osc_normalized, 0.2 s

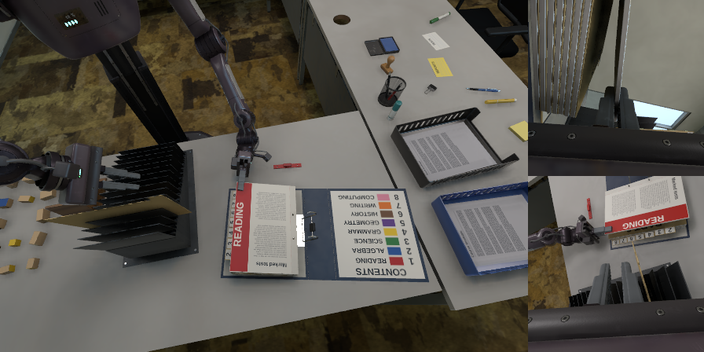R 611 -81 1134, 8 59 -80, 80 -52 -30, 13. L 609 145 822, 81 -59 1, 9 14 99, 4. Base. Camera 982 62 1616, -41 20 -89, 52 85 -5

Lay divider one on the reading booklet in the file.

[-0.026, -0.272, 0.022, -0.164, -0.005, 0.159, 0.76, 0.000, 0.000, 0.000, 0.000, 0.000, 0.000, 1.00, 0.000, 0.000, 0.000]
